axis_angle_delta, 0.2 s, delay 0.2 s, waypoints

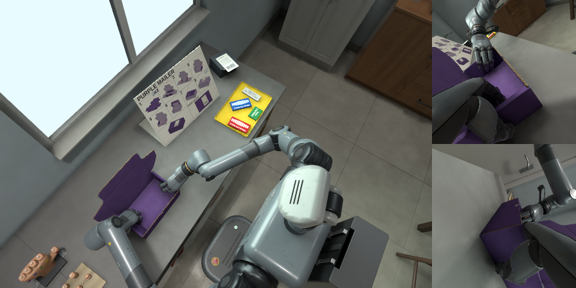R 515 14 20, 53 20 -82, -5 98 20, 5, tips 17 35 123, 24 56 124, 6 58 124, -14 59 121. L 522 234 30, -1 3 -100, 2 100 3, 27, tips 17 -25 124, 26 -69 125, 6 -69 125, -14 -67 121. Camera 189 248 1232, 19 -40 -90, -83 -55 6

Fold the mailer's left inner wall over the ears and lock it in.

right position: 0.0 -0.3 -1.9; rotation: -0.38 -0.92 0.12 2.9; gripper: 0.0; thumb: 0.1 1.4 -0.5; index: -0.1 -0.7 -0.2; middle: 0.0 -0.1 -0.1; ring: 0.0 -0.3 -0.1
left position: 0.1 0.5 -0.7; rotation: 0.97 0.06 0.23 1.7; gripper: 1.0; thumb: 0.1 -0.5 -0.1; index: 0.0 0.3 -0.1; middle: 0.0 0.2 -0.1; ring: 0.0 0.2 0.0
